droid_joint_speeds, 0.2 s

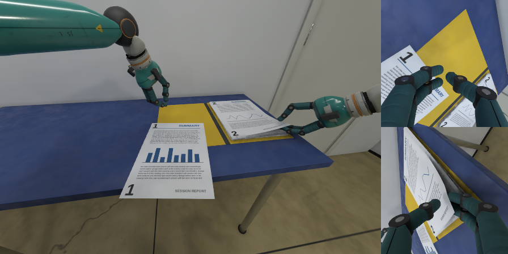R joints 52 73 -66 82 -51 22 -61, 572 -331 794, 55 50 -67, -48 -47 -74, 12, tips 0 -15 145, 12 14 147, -12 14 147. L joints 71 36 -52 70 -118 67 11, 645 101 844, 36 -24 -90, 77 -48 43, 3, tips 0 11 145, 12 -10 147, -12 -10 147. Torso joints 470. Base. Head 0 35. Camera 196 0 1037, 82 0 -57, 0 -100 0

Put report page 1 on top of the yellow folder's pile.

[-0.02, 0.02, 0.01, 0.02, 0.01, 0.00, -0.01, 0.89, 0.000, 0.000, 0.000, 0.000, 0.000, 0.000, 0.000, 0.000, 0.000, 0.00, 0.00, 0.00, 0.00, 0.00, 0.00, 0.00, 0.97, 0.000, 0.000, 0.000, 0.000, 0.000, 0.000, 0.000, 0.000, 0.000, 0.000, 0.000, 0.000, 0.00, 0.00, 0.00]
